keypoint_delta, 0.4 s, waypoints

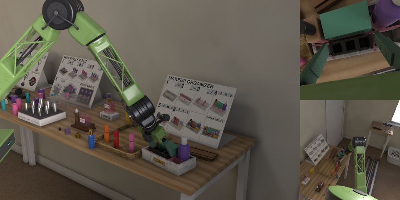R 51 676 1422, 36 87 34, 69 0 -72, 101. Base. Camera 745, 0 31 95, 100 0 0

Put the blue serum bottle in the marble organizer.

R500399500500501500500501500 B500500500
